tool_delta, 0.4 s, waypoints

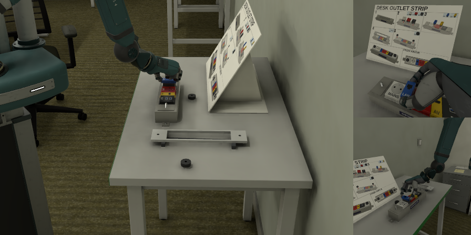R -36 611 1384, 3 79 61, 100 0 -4, 26, tips 15 19 124, 14 74 125, 6 45 64. Base. Camera 1536, -1 48 88, 100 2 0

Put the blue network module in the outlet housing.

R491500511500500500485t501507499i501492499m500500501 B500500500
